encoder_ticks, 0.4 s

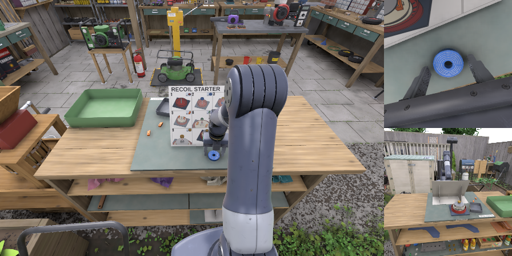R joints 10 39 95 0 46 5, 482 -75 38, 0 0 -100, -26 -97 0, 69. Torso joints 531. Base. Camera 21 136 690, 70 -15 -70, -22 -98 0
2162,2493,3128,2047,2569,2105,69,531,0,0,2048

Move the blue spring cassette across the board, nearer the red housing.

2163,2503,3131,2047,2554,2105,69,531,0,0,2048
